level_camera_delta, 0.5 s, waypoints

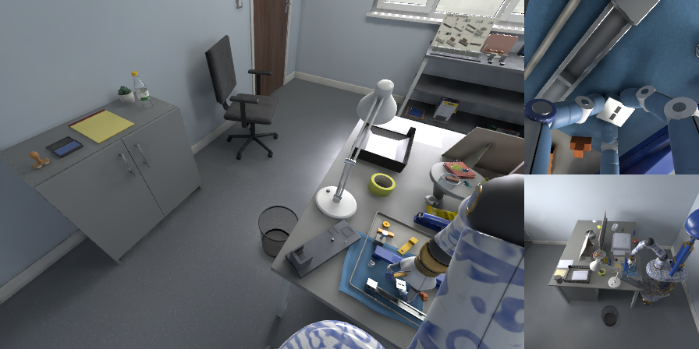R 437 746 237, 0 100 -1, 37 1 93, 22, tips 0 -16 143, 19 7 145, -19 8 145. Base. Head 31 46. Camera 764, 0 72 70, 100 0 0

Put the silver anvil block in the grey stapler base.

R500455499500500500485t500510495i477493488m523492488 B500500500
